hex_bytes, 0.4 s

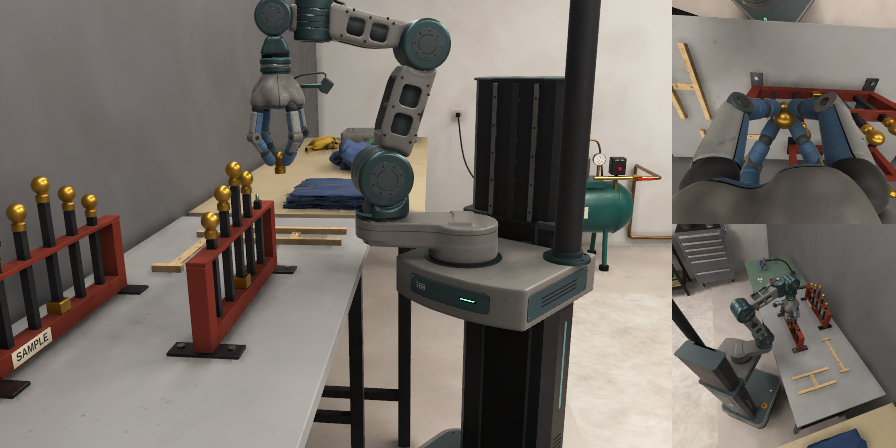R -115 180 1212, 0 100 0, -77 0 -63, 22, tips 0 -19 156, 20 0 157, 0 22 157, -21 0 157. Base. Camera 452, -1 26 97, 100 3 0

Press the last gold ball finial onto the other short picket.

5A48A090881880485EF51800800800800800800800800800800800800800800800
